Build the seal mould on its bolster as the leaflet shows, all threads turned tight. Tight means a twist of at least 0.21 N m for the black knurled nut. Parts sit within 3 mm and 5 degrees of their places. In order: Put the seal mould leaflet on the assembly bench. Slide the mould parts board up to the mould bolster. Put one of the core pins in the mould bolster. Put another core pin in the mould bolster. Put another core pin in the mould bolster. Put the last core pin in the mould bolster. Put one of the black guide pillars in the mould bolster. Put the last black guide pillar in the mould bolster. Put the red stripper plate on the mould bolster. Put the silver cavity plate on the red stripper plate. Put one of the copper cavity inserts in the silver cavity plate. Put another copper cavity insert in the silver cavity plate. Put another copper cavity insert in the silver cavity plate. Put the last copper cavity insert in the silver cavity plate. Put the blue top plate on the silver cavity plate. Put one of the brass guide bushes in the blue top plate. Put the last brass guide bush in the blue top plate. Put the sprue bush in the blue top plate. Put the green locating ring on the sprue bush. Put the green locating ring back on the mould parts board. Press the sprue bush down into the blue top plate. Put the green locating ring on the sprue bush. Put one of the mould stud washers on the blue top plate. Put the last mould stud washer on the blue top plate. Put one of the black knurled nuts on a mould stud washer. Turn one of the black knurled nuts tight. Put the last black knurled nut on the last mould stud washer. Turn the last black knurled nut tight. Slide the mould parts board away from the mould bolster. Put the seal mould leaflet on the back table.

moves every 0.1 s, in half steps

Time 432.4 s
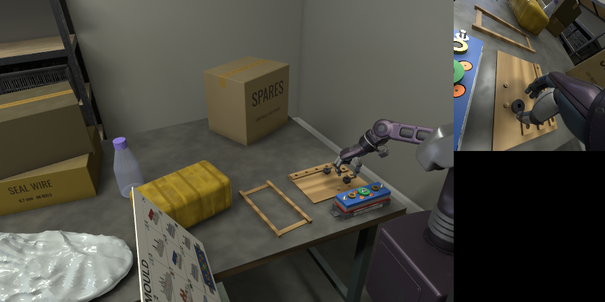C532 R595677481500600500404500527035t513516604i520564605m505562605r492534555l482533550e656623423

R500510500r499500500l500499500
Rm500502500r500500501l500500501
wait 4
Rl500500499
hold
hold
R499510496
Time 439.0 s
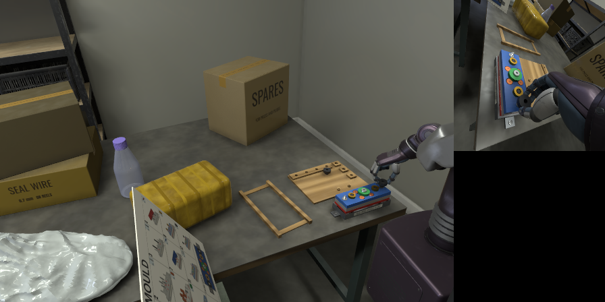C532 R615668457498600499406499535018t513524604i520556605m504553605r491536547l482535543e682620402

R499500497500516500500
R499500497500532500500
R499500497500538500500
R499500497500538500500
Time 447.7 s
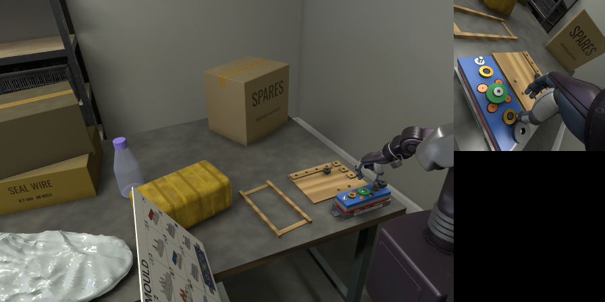C532 R606670463500600500430500571035t515515604i520563605m505563605r491534555l482533550e676616408

R546498515t498500500
R545500485t497498500
R524500460
R499498447t499497500
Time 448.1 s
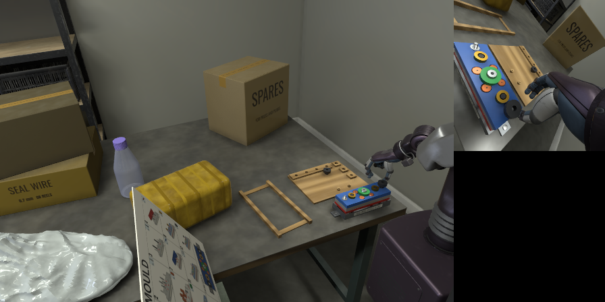C532 R614670464499600500430499571033t512518604i520563605m505563605r491534555l482533550e681618403

R468498456e501490496
R447498476t506498500
R446498509t508503500
R464498539t506508500
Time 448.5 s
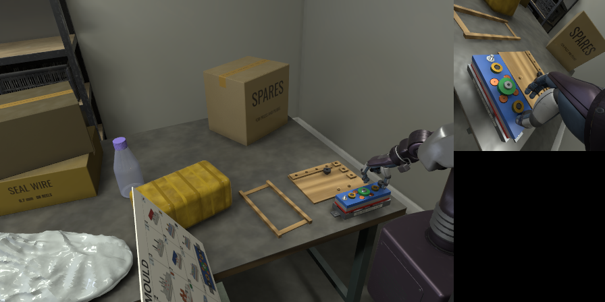C532 R607669458500600501430499571040t513511604i520563605m505563605r491534555l482533550e679616405

R499500548t503507500
R528500541t500504500
R546498515t498501500
R547498486
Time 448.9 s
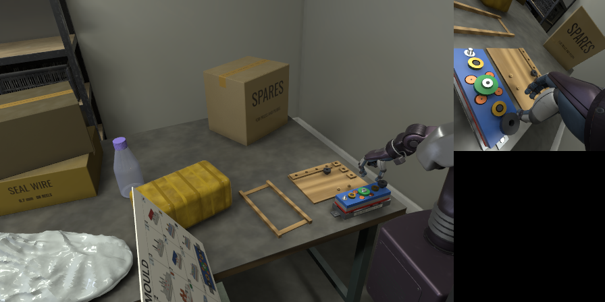C532 R610669466499600500430500571033t515518604i520563605m505563605r491534555l482533550e678617407

R524500460t498498500
R503500448501496498500t499496500
R494498460501486498500t501496501
R495498477500474500500t505497501
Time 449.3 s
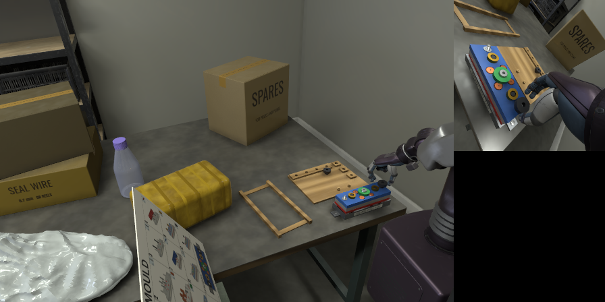C532 R614669458500600501427500568037t509514604i520563605m505563605r491534555l482533550e683618401

R501500490498466499500t505500501
R504502493498464499500t502501500
R504500495500476500500t500502500
hold
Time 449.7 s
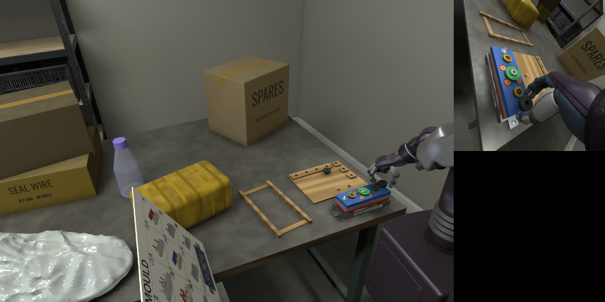C532 R615670456500600500414500551036t513515605i520563605m505563605r491534555l482533550e683620401

hold
hold
R484498492e494488504
R468498487
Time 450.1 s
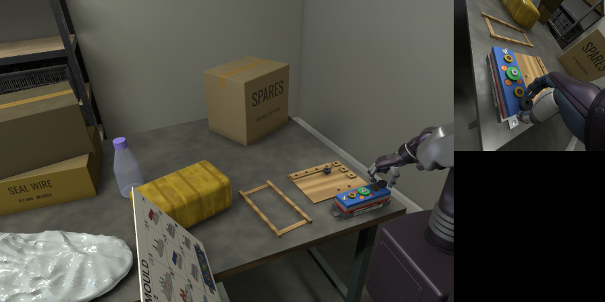C532 R614670456500600500414500550035t513516605i520563605m505563605r491534555l482533550e683619401

R460498487500504500500
R460498493500506500500
R463500517500506500500
R468500540500506500500
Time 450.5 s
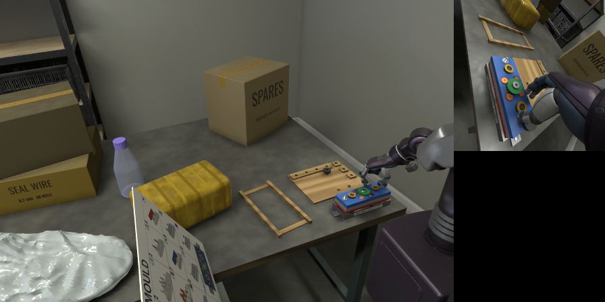C532 R606669456500600500415500553035t513515605i520563605m505563605r491534555l482533550e679617405

R493500552500508500500
R521500549500508500500
R544500525500508500500
R550498496502508501500
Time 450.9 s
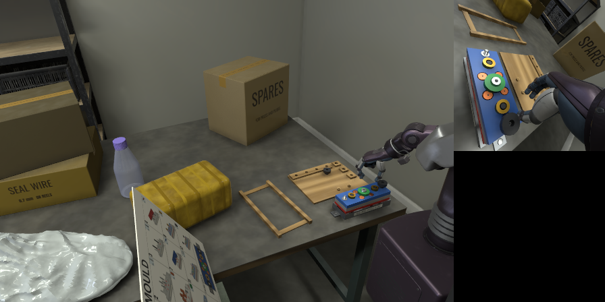C532 R609670465500600499418501558034t513516605i520563605m505563605r491534555l482533550e676617408

R532498467502508501500
R508498450500508500500t500498500
R475498456500506500500t502498500e508488488
R451498471500506500500t506499500e488482511
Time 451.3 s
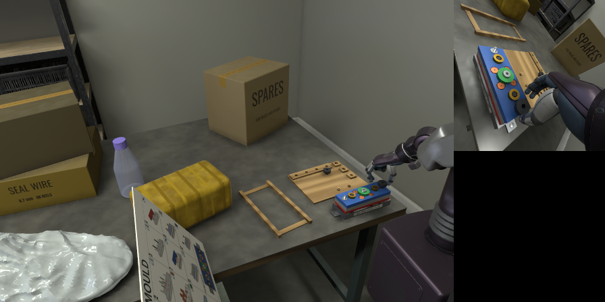C532 R612670458500600500422500562039t506512604i520563605m505563605r491534555l482533550e682618402

R446498503500506500500t508503500
R461500535500508500500t507509500
R496500551500508500500t503507499
R527500545500508500500t499504500
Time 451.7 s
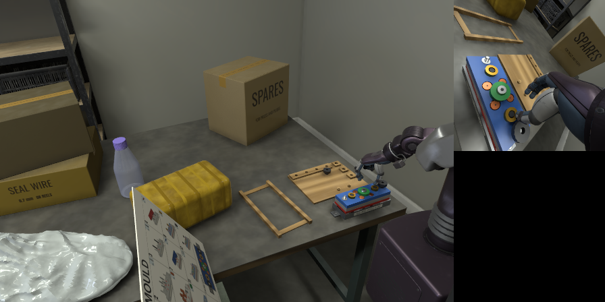C532 R605669463500600500425500566035t516515604i520563605m505563605r491534555l482533550e676616408

R545500517500508500500t498501500
R548498489500508500500t497498500
R527498463501506498500
R505500447t499494501
